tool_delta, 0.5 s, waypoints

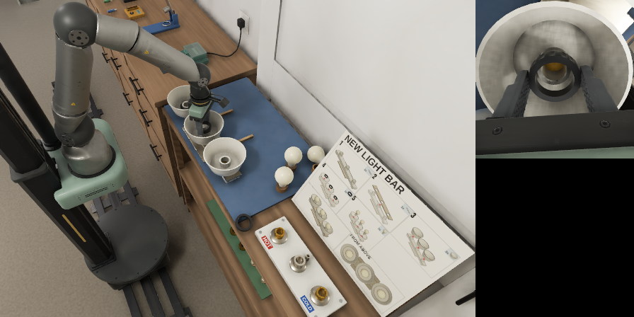R -118 867 840, 0 100 0, -32 0 -95, 54. Base. Camera 953, 0 78 62, 100 -1 0

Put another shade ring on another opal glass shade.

R500500506500500500491 B500500500
